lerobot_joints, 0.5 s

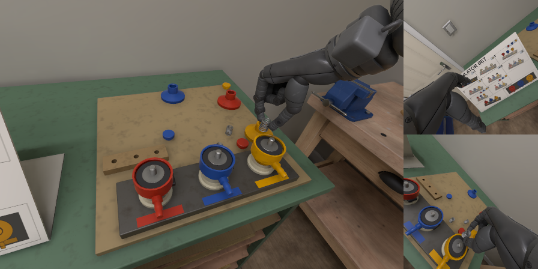R joints 145 75 -89 127 -80 86 -140, 408 -263 140, 1 0 -100, 96 27 1, 5, tips 15 31 124, 16 58 125, 7 45 63, -10 42 56, -22 41 51. L joints 36 123 30 93 123 -99 18, 328 401 333, 0 0 -100, -100 0 0, 96, tips 15 12 123, 21 -106 124, 4 -106 125, -13 -107 122, -28 -104 102. Torso joints 129. Base. Head -22 30. Camera 203 -33 344, 66 -32 -68, -36 -93 9
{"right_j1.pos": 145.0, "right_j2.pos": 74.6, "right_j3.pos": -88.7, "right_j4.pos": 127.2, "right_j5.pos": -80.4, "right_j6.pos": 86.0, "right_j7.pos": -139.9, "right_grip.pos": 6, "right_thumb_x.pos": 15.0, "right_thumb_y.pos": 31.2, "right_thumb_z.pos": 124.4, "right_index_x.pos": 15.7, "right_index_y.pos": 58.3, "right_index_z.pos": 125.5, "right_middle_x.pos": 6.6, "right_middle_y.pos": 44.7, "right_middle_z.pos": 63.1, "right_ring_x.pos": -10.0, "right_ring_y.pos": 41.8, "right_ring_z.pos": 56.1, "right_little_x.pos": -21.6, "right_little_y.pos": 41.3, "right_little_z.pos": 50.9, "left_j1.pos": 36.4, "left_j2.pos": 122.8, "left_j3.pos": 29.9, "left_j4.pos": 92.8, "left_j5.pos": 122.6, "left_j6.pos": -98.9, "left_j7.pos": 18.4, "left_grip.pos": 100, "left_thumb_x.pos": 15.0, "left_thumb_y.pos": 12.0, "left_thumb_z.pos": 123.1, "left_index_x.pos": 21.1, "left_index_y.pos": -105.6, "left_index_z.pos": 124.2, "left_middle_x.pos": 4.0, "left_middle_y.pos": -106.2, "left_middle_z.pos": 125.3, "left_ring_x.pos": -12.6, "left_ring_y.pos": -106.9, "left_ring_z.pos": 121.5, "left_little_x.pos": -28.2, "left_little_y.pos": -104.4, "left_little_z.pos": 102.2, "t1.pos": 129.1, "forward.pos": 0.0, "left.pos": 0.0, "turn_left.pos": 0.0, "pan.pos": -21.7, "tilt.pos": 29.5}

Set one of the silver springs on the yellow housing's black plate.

{"right_j1.pos": 145.8, "right_j2.pos": 78.1, "right_j3.pos": -86.8, "right_j4.pos": 129.7, "right_j5.pos": -78.1, "right_j6.pos": 88.4, "right_j7.pos": -140.3, "right_grip.pos": 0, "right_thumb_x.pos": 15.9, "right_thumb_y.pos": 39.7, "right_thumb_z.pos": 122.2, "right_index_x.pos": 16.7, "right_index_y.pos": 50.2, "right_index_z.pos": 123.1, "right_middle_x.pos": 6.5, "right_middle_y.pos": 45.1, "right_middle_z.pos": 62.9, "right_ring_x.pos": -10.1, "right_ring_y.pos": 41.9, "right_ring_z.pos": 56.1, "right_little_x.pos": -21.0, "right_little_y.pos": 40.8, "right_little_z.pos": 51.0, "left_j1.pos": 36.4, "left_j2.pos": 122.8, "left_j3.pos": 29.9, "left_j4.pos": 92.8, "left_j5.pos": 122.5, "left_j6.pos": -98.9, "left_j7.pos": 18.4, "left_grip.pos": 100, "left_thumb_x.pos": 15.0, "left_thumb_y.pos": 12.0, "left_thumb_z.pos": 123.1, "left_index_x.pos": 21.1, "left_index_y.pos": -105.6, "left_index_z.pos": 124.2, "left_middle_x.pos": 4.0, "left_middle_y.pos": -106.2, "left_middle_z.pos": 125.3, "left_ring_x.pos": -12.6, "left_ring_y.pos": -106.9, "left_ring_z.pos": 121.5, "left_little_x.pos": -28.2, "left_little_y.pos": -104.4, "left_little_z.pos": 102.2, "t1.pos": 129.1, "forward.pos": 0.0, "left.pos": 0.0, "turn_left.pos": 0.0, "pan.pos": -21.6, "tilt.pos": 29.6}
